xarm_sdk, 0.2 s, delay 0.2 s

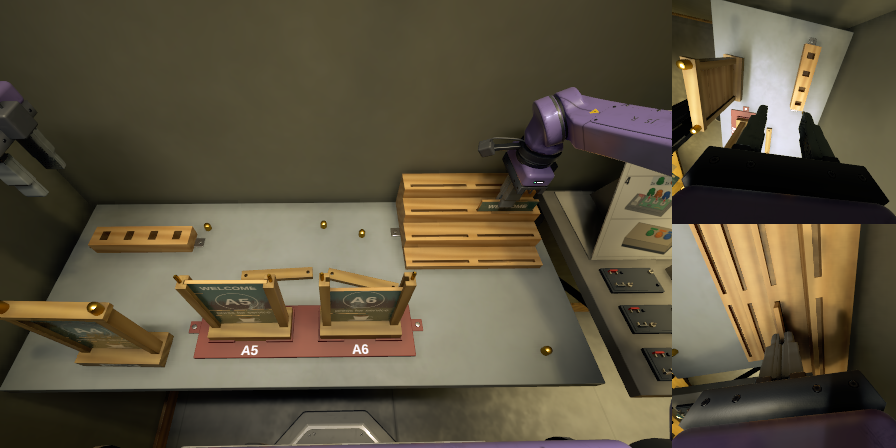R 568 -372 112, 0 0 -100, 100 -1 0, 5. L 472 428 301, 0 0 -100, 100 0 0, 46. Head -1 54. Camera 123 -2 655, 58 -1 -81, -2 -100 0
right.set_servo_cartesian([568.4, -372.4, 111.7, -179.9, 0.1, 89.4])
right.set_gripper_position(44)
left.set_servo_cartesian([472.2, 428.1, 301.4, 179.9, 0.0, 89.9])
left.set_gripper_position(412)
head.move(-0.9, 54.5)

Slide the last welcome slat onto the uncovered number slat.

right.set_servo_cartesian([527.3, -303.0, 156.9, -180.0, 0.1, 89.4])
right.set_gripper_position(0)
left.set_servo_cartesian([471.8, 428.5, 301.5, 179.8, 0.0, 89.9])
